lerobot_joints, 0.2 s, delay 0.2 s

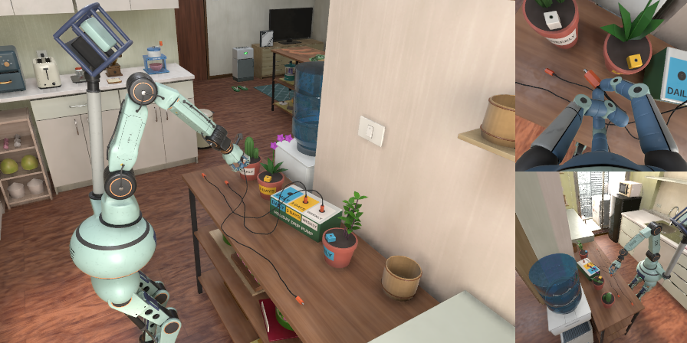R joints 7 7 122 62 18 30, 517 1 184, 58 19 -79, 2 -98 -22, 14, tips 0 28 102, 11 1 143, -5 -2 140. Torso joints 284. Base. Camera -182 -1401 1017, 42 77 -48, 88 -48 1
{"j1.pos": 7.2, "j2.pos": 7.2, "j3.pos": 121.8, "j4.pos": 62.3, "j5.pos": 18.1, "j6.pos": 29.8, "grip.pos": 10, "thumb_x.pos": 0.0, "thumb_y.pos": 28.4, "thumb_z.pos": 102.3, "index_x.pos": 10.9, "index_y.pos": 0.7, "index_z.pos": 143.4, "middle_x.pos": -5.2, "middle_y.pos": -2.3, "middle_z.pos": 139.9, "t1.pos": 284.2, "forward.pos": 0.0, "left.pos": 0.0, "turn_left.pos": 0.0}

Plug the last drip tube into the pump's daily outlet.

{"j1.pos": 9.0, "j2.pos": 9.8, "j3.pos": 114.0, "j4.pos": 28.1, "j5.pos": 16.7, "j6.pos": 46.5, "grip.pos": 8, "thumb_x.pos": 0.0, "thumb_y.pos": 28.7, "thumb_z.pos": 101.9, "index_x.pos": -2.0, "index_y.pos": -3.3, "index_z.pos": 136.6, "middle_x.pos": 7.9, "middle_y.pos": -2.7, "middle_z.pos": 132.1, "t1.pos": 284.2, "forward.pos": -0.1, "left.pos": 0.1, "turn_left.pos": 0.0}
